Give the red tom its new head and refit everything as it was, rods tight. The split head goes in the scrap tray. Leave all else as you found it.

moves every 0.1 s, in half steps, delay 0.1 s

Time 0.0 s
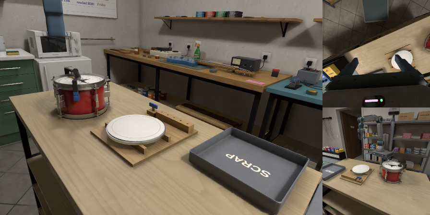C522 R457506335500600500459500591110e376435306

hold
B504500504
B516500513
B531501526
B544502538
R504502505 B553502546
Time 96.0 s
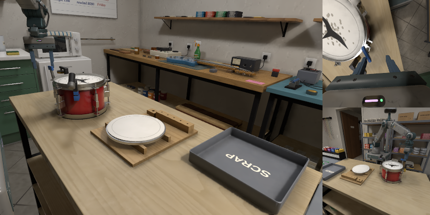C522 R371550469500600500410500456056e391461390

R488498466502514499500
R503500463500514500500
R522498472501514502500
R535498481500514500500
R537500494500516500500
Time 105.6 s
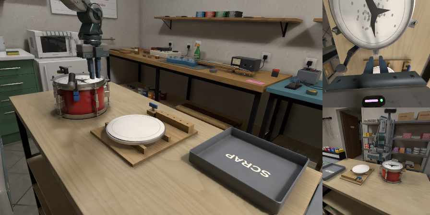C522 R435553445500600500566500575016e398451378

hold
hold
hold
R502512504
R503524505500502500500
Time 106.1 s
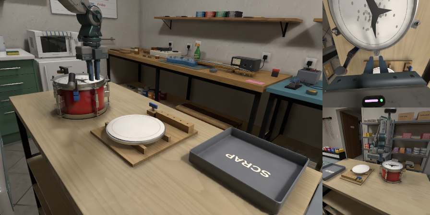C522 R434554445500600500566500575016e398451379

R502528504
R501522502
R500512500
hold
hold
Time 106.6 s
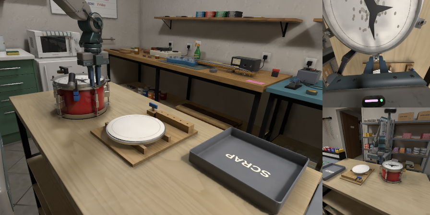C522 R435560446500600499567500575016e399454382

hold
R500498500500500500484
hold
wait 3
R502496499
R502494499
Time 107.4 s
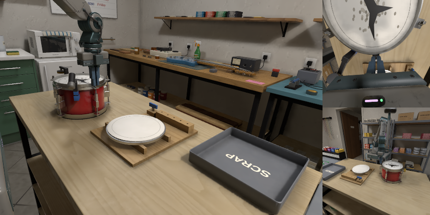C522 R435560446500600499567500575005e399454382

hold
hold
hold
R499480498
R499458498
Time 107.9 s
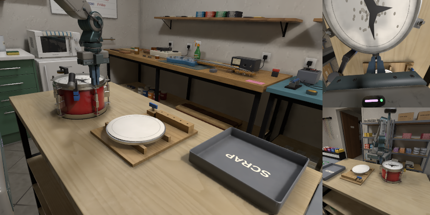C522 R435559446500600499567501575005e399453381

R505438497
R515432495
R549450488
R585476478
R608502471
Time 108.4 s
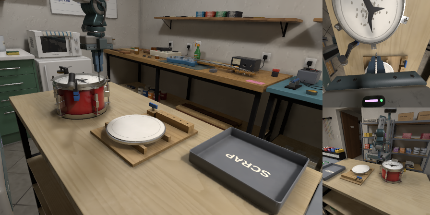C522 R442544444500600500567500575005e400449376

R615516468
R617520467
R616520470
R616522470
R617522467
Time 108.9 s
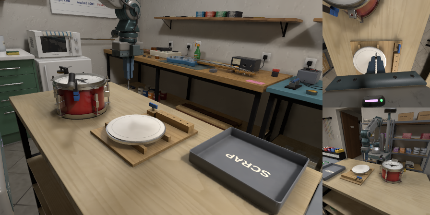C522 R473549436500600499567501575005e415454379

R617520467
R618520469
R616520470e570548511
R615522468
R615522468
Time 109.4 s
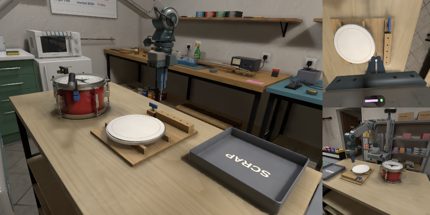C522 R505554427500600499567501575005e434465382

R612526470
R586546477
R557562484
R530558493
R510544498
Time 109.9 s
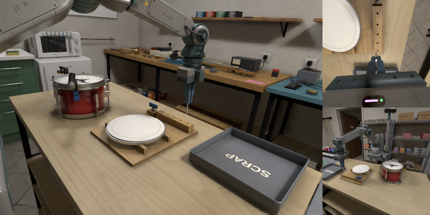C522 R528566421500600500567500574005e453481382

R500524500
hold
R498500501
hold
R500500500
R501510502
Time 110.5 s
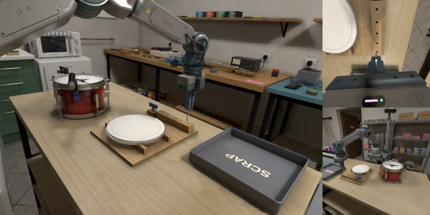C522 R528570421500600500567500574005e454484383

R504518503
R504520503
R503516501
R502510499
hold
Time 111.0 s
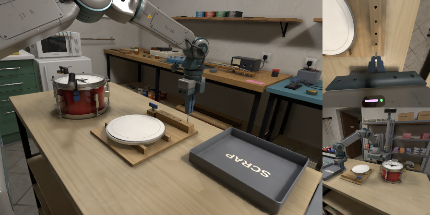C522 R529575422500600500567500574005e455487383

hold
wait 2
R498512501
R498526501
R498532501
R500526500
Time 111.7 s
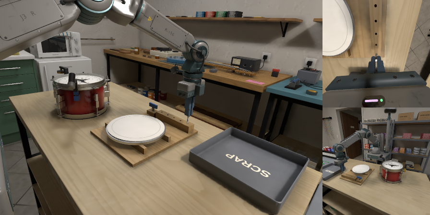C522 R529577422500600500567500574005e456488384

R499514498
hold
R500500500
hold
R500500500500500500515
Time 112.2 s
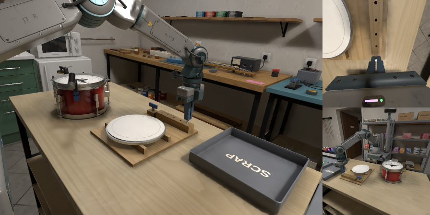C522 R529581422500600500567500574005e456489384

R500498500500500500511
R500496500
R502476499
R498452501
R486430509502496499500
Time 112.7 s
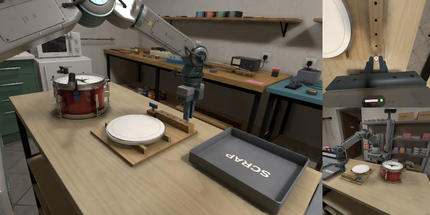C522 R529579422500600500567500574016e456489384

R470422521500488500500
R436442541500474500500
R405468562500462500500
R390482572498456501500
R389486574498456501500
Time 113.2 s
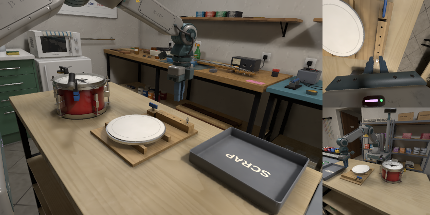C522 R516564430501600501552499585016e446477384

R389488574500456500500
R389486574500454500500
R388486572498456501500
R390486572498456501500
R391486573501456502500
